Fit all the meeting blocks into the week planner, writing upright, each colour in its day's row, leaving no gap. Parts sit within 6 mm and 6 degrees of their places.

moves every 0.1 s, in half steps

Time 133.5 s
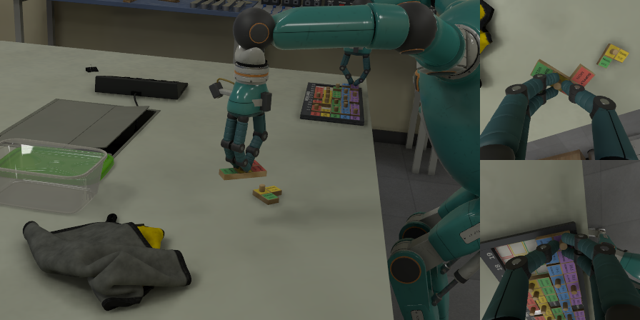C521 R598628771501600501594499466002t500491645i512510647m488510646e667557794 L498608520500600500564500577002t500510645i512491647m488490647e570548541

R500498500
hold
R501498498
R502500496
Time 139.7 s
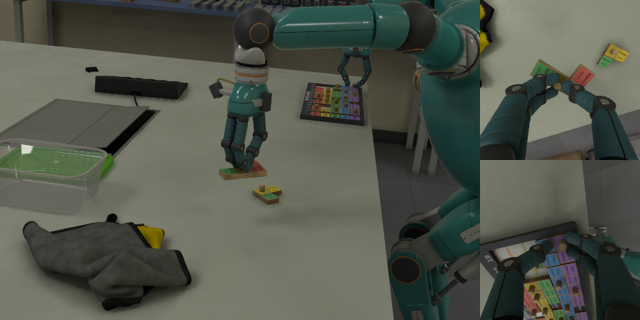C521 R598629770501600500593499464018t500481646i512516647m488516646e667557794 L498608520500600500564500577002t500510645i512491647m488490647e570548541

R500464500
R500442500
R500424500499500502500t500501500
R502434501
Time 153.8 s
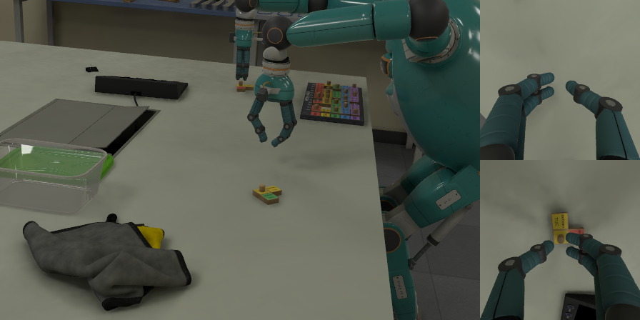C521 R504627763500600500501500400017t500483646i512516647m488516646e566571805 L516621592501600501412500547016t500517645i512484646m488484646e587547575

L477506368497518501500
L479508369498518499500
L481508374498518499500
L485508403497514501500
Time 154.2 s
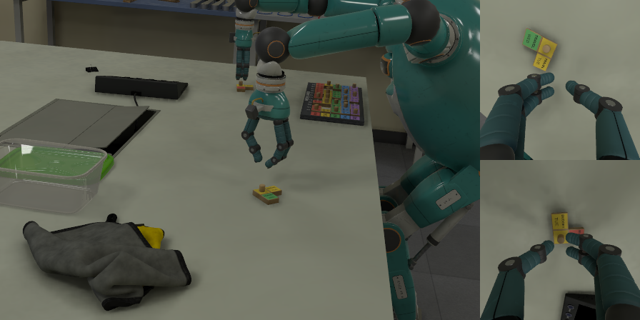C521 R504627763500600500501500400017t500483646i512516647m488516646e566571805 L510623560501600501420500560016t500517645i512484646m488484646e582551576

L491510439499508502500
L495518472499504502500
L498522490
L498516499e496496505
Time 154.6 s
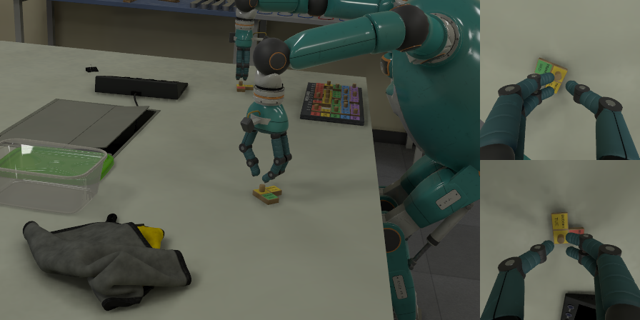C521 R504627763500600500501500400017t500483646i512516647m488516646e566571805 L509626552500600501422500563016t500517645i512484646m488484646e578554577

hold
hold
hold
R499504502 L501504498
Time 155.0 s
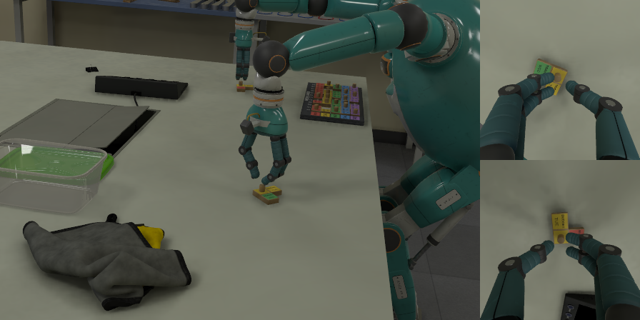C521 R504627763500600500501500400017t500483646i512516647m488516646e566571805 L509627552500600500422500563016t500517645i512484646m488484646e578553577

R498510504t500505500i500496500m500496500 L500508496t500497500i500504500m500504500
R497518503t500506500i500495500m500495500 L499516497t500496500
R497522501t500506500i500495500 L500522500t500496500i500505500m500505500
R500518500t500506500i500495500m500495500 L500518500t500496500i500505500m500505500
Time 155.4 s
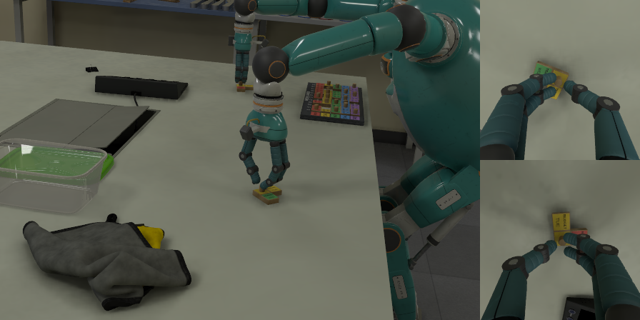C521 R503630764500600500501500400008t500488646i512512647m488512647e566573805 L509631551500600500422500563009t500514645i512487646m488488646e577554577

R501512498t500506500i500495500m500495500 L500510500t500496500i500505500m500505500
Rt500506500i500495500m500495500 L500506500t500496500i500505500m500505500
Rt500500499i500494500m500495500 Lt500501500i500502500m500505500
Rt500503498i500498499m500498499 Lt500499500m500501500
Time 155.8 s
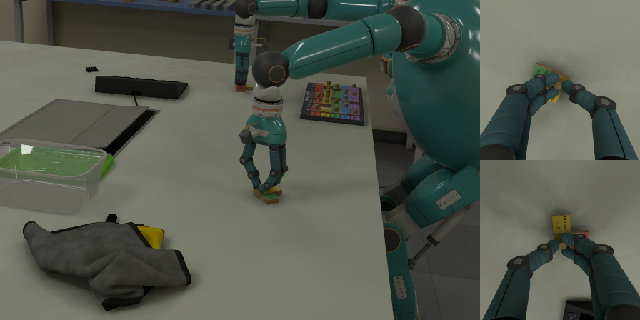C521 R504631764500600500501500400002t500490647i512508648m488509647e566574805 L509632551500600500422500563003t500512646i512491647m488492647e576554577

Rt500504498 Lt500498499i500501499m500501499
Li500502499m500501499
R500498500 L500496500t500497499
R500480500i500498499 L500474500
R503460499500502500500 L501452503
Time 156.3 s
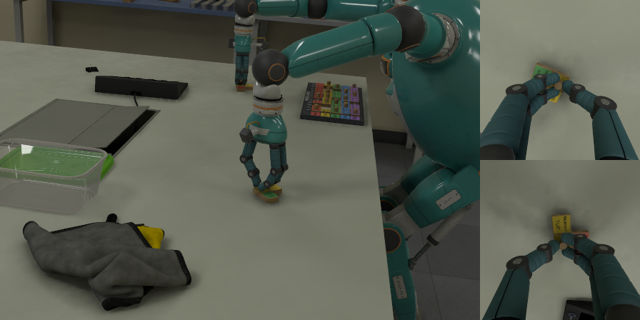C521 R504630764500600500501500400001t500491646i512510647m488510647e566573805 L509630551500600500422500563002t500511645i512492646m488492647e577554577

R517458488500512500500 L504458520500494500500
R535466472500528500500 L509474544500484500500
R561474449500550500500 L517482578500472500500
R584474431501568498500e505486509 L523482607500464500500
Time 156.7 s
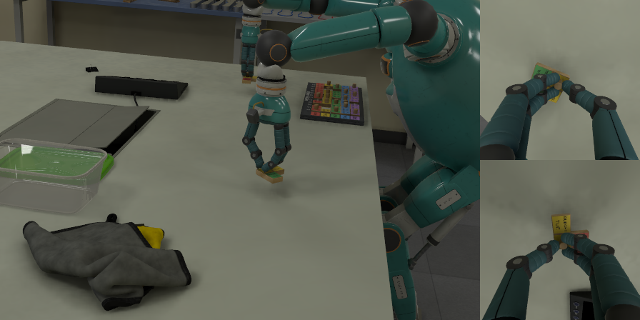C521 R511622757499600500480500402001t500491646i512510647m488510647e567570807 L511623561500600500415500553002t500511645i512492646m488492647e583550575

R595478423501576498500e500486500 L526484620501460498500
R596482421500578500500e496490494 L526486622501458498500
R594488420500578500500 L524488621500458500500
R595492423501580498500 L526488622500458500500
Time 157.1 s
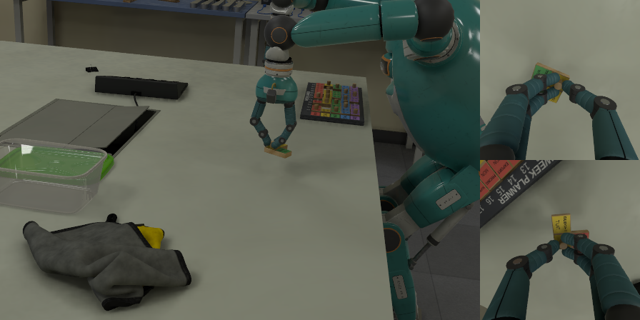C521 R532618740499600500430500429001t500491646i512510647m488510647e566568806 L517620587500600499403500525002t500511645i512492646m488492647e589547574

R596492421501580498500 L526488622501458498500
R596494421500578500500 L526490620503458499500
R594500420498580499500 L525492619503458499500
R593504422498580499500e473496435 L524492621500458500500
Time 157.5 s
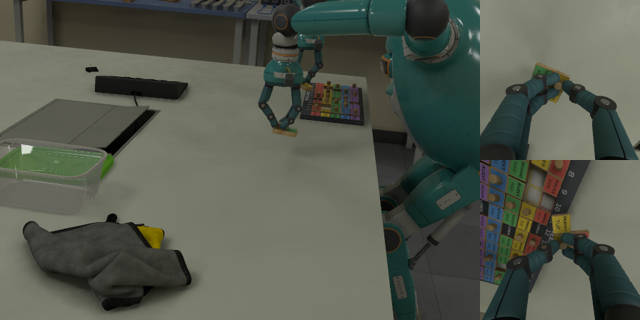C521 R553617722500600500402500480001t500491646i512510647m488510647e561568796 L522617614500600500400500494002t500511645i512492646m488492647e586547575

R581510434500568500500e476494436 L525494624500456500500
R559516452500550500500 L527494624503456499500
R533522471498530499500 L526494626503456499500e429506536
R514532489 L525494628500456500500
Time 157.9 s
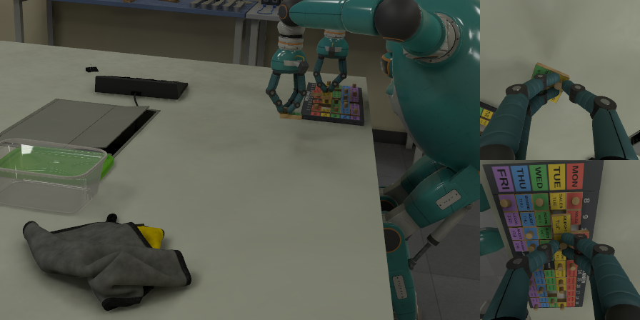C521 R567621711500600500402499518001t500491646i512510647m488510647e557568784 L528616641500600500407500463002t500511645i512492646m488492647e572549581

R503530499 L525494628500456500500
L526500626502454501500
L522502607502460501500e426504570
L516506576503472499500e449500558
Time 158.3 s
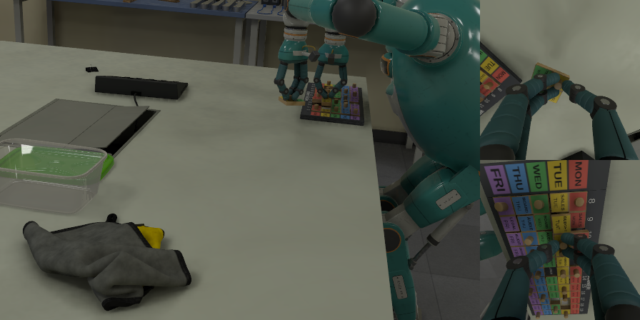C521 R567625711500600500402500519001t500491646i512510647m488510647e557571784 L534615668500600500423500436002t500511645i512492646m488492647e553551596

L509506542501484498500
L504504515
L501500503
L500500500502500501500
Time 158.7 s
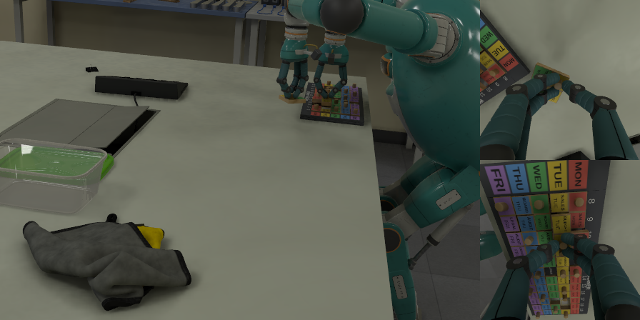C521 R567625711500600500402500519001t500491646i512510647m488510647e557571784 L535616674500600500428500431002t500511645i512492646m488492647e549551600

hold
hold
R500502500500502500500
R504506500500504504500
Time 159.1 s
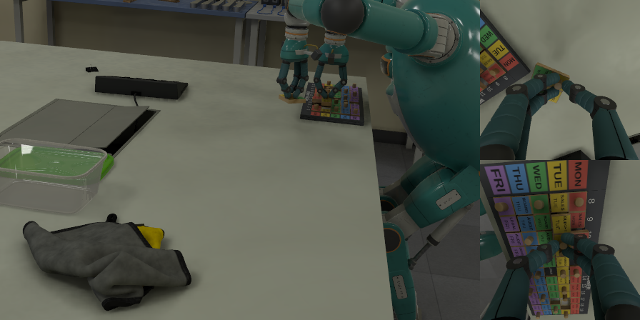C521 R567625711500600500402500520001t500491646i512510647m488510647e557571784 L535616674500600501428500431002t500511645i512492646m488492647e550551600

R506510501502504505500
R504508500
R500508500
R500508500
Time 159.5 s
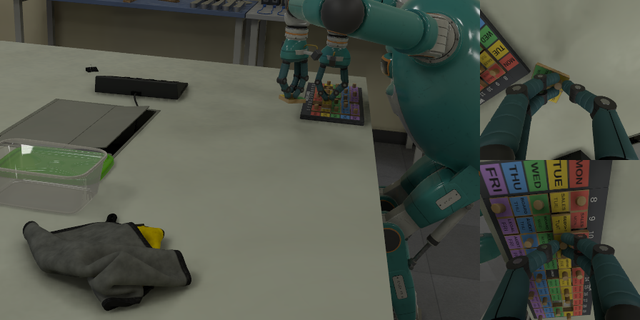C521 R568627711497600501402497521001t500491646i512510647m488510647e556572784 L535616674500600501428500431002t500511645i512492646m488492647e550551600

R500508500
R500510500
R500510500
R500510500
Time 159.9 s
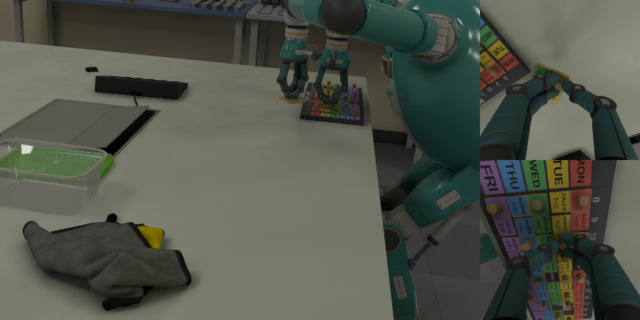C521 R568628711498600501402498521001t500491646i512510647m488510647e557573784 L535616674500600501428500431002t500511645i512492646m488492647e550551600

R498508499
hold
R500500500
hold
hold
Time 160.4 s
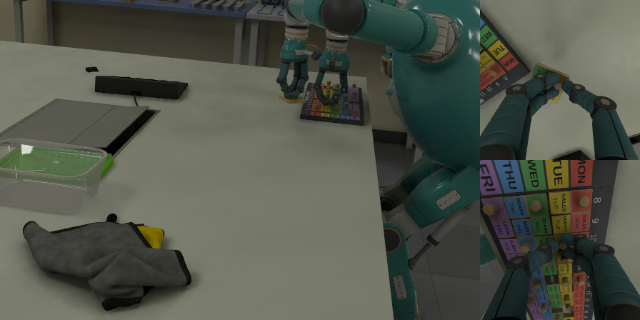C521 R568630711498600501402497521001t500491646i512509647m488510647e557574784 L535616674500600501428500431002t500511645i512492646m488492647e550551600

Rt500503499i500498499m500498499 L504500506
Rt500498499i500502499m500501499 L506498511500502500500
Rt500493500i500505500m500505500 L507498514500504500500
Rt500492500i500506500m500506500 L507500514
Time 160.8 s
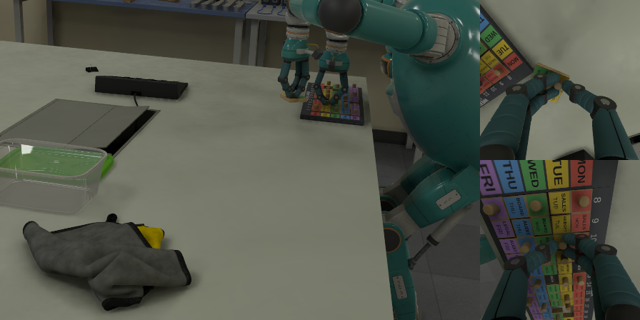C521 R568630711498600501402497521007t500488646i512512647m488512646e557574784 L536616676500600501427500432002t500511645i512492646m488492647e548551601

R500498500t500493500i500506500m500506500 L507500514500502500500
R500492500t500497500i500503500m500503500 L506498516500504500500
R499474502t500490500i500510500m500509500 L506500516500504500500
R497458503t500488500i500512500m500512500 L507500514
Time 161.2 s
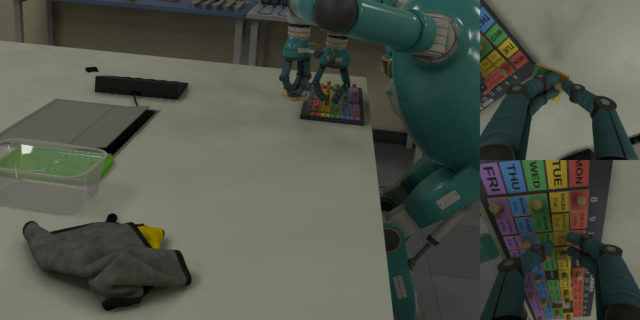C521 R568626711497600501402497521023t500479646i512519647m488519647e557572784 L538616679500600500425500433002t500511645i512492646m488492647e546552604

R488464517500508500500 L507500514500502500500
R474478537500518500500 L507500514500504500500
R451478568498532499500 L506500516500504500500
R432472594498544499500 L508500517500504500500
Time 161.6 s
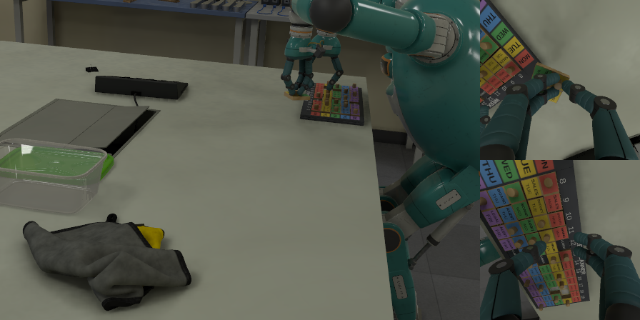C521 R560619722498600500408498539039t500471646i512528647m488528647e560568793 L539616682500600500424500435002t500511645i512492646m488492647e544552607

R427468607498548499500e551474600 L513500528500506500500
R427468607500548500500 L521500545500508500500
R426466605500550500500 L535502578500516500500
R425468606501550498500 L547504608500522500500e455498618
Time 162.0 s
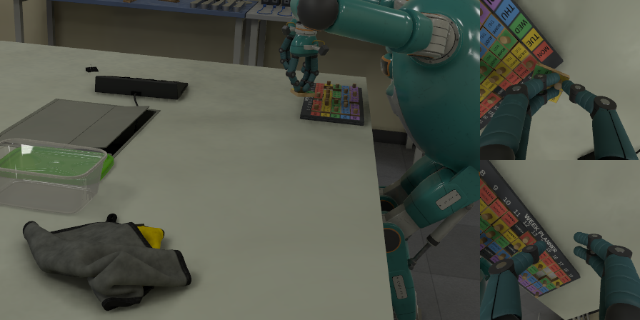C521 R543612745499600500429499570040t500471646i512528647m488528647e571563813 L546616696500600500418500443002t500511645i512492646m488492647e539553618

R424468608501550498500 L555506620500524500500e461496634
R425468606500548500500 L557506621500524500500
R426468605500548500500 L557508621500524500500
R428470599500548500500 L557506621502524501500
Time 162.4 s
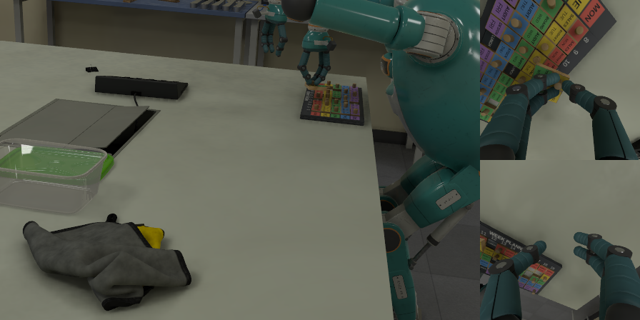C521 R527605769500600500459500591040t500471646i512528647m488528647e578560821 L558618722500600499409500459002t500511645i512492646m488492647e532553649

R445476576500536500500 L557506621503524499500
R464484550502522501500 L557508621503524499500
R483492523502512501500 L557510621502526501500
L555510615500524500500e545506618
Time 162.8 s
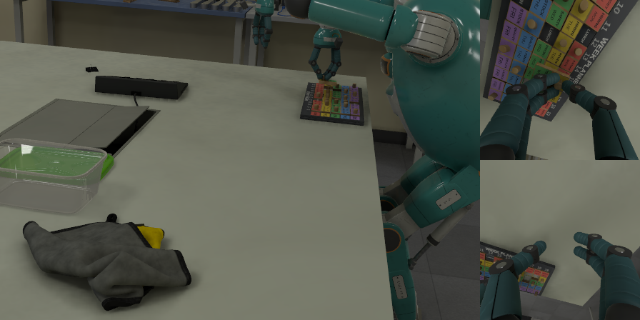C521 R520602779500600500474501597040t500471646i512528647m488528647e579559821 L571620749500600500403500477002t500511645i512492646m488492647e537555678

Re500494500 L541508587500518500500e541504587
L525510556502512501500e529504553
L512522526
L504536506503502499500
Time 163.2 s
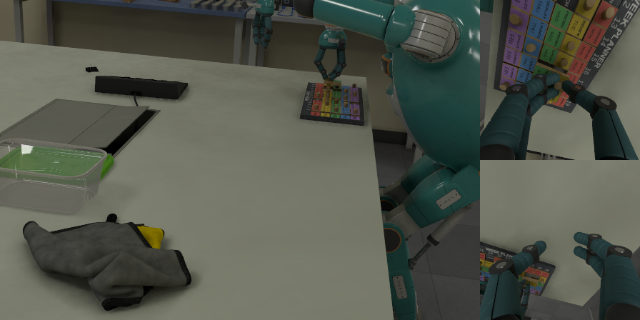C521 R520602778500600500474500597040t500471646i512528647m488528647e580558822 L576624759500600500401500484002t500511645i512492646m488492647e544557692

L500526500
hold
hold
hold
hold
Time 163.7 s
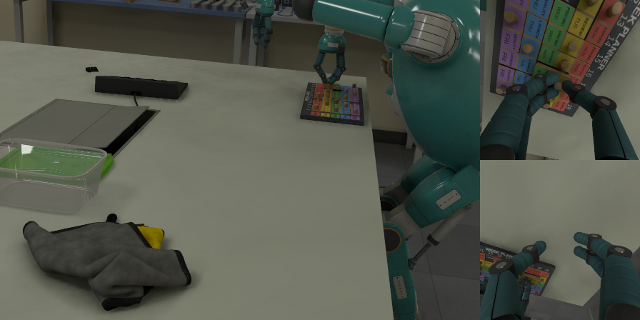C521 R520602778500600500474500597040t500471646i512528647m488528647e580558822 L576626759500600501401500484002t500511645i512492646m488492647e544559692

L500502500502498496500
L501506498503498495500
L501506498
L500504500501500498500
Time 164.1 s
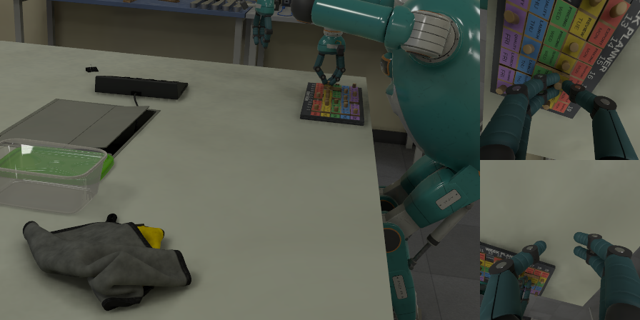C521 R520602778500600500474500597040t500471646i512528647m488528647e580558822 L576627759503600502401503483002t500511645i512492646m488492647e543560691

L502504501
L500506500
L500510500
L500510500
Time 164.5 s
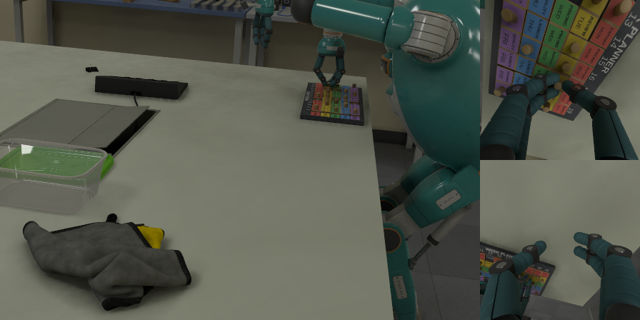C521 R520602778500600500474500597040t500471646i512528647m488528647e580558822 L576628759503600502401503483002t500511645i512492646m488492647e543561691

L500510500
L500510500
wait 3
Lt500499500i500501500m500501500
L502500501t500502500i500497500m500497500
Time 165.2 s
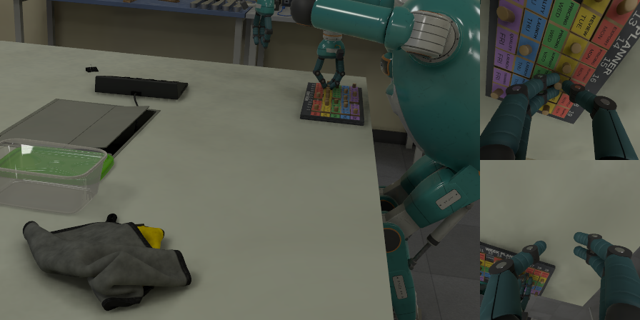C521 R520602778500600500474500597040t500471646i512528647m488528647e580558822 L576630759503600502401504483002t500511645i512491647m488492647e543562691

Lt500505500i500494500m500494500
Lt500506500i500493500m500493500
Li500494500m500494500
Li500497500
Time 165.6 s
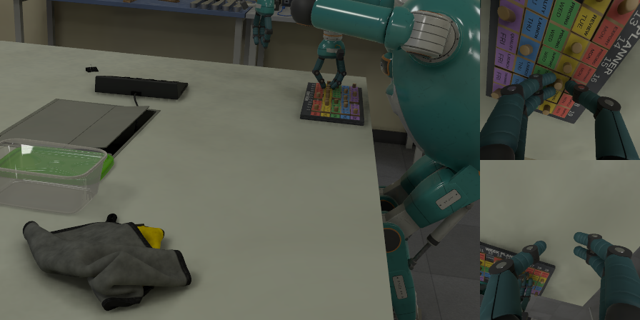C521 R520602778500600500474500597040t500471646i512528647m488528647e580558822 L576630759503600502401504483014t500516646i512485647m488486647e543562691

hold
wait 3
L500498500
L500496500
L500482500t500508500i500492500m500492500
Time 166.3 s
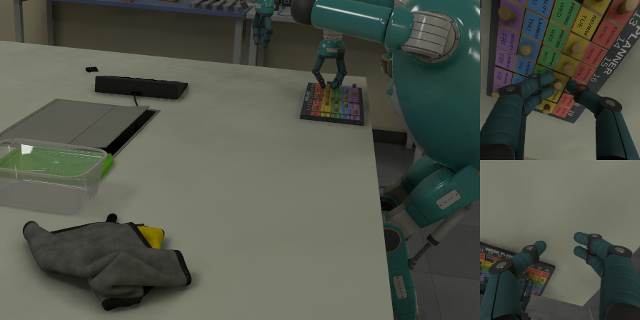C521 R520602778500600500474500597040t500471646i512528647m488528647e580558822 L576630759503600502401503483016t500517646i512484647m488484647e543562691

L500458500t500512500i500488500m500488500
L494450495500498500500
L483460485498496499500
L463462470497492501500
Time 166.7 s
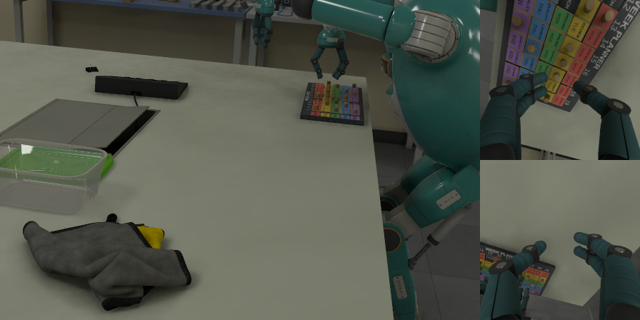C521 R520602778500600500474500597040t500471646i512528647m488528647e580558822 L575621759503600502402503482037t500528646i512474647m488474647e542557689

L442448454498488504500
L430436442498484504500
L425434439499484502500
L436442448497486501500
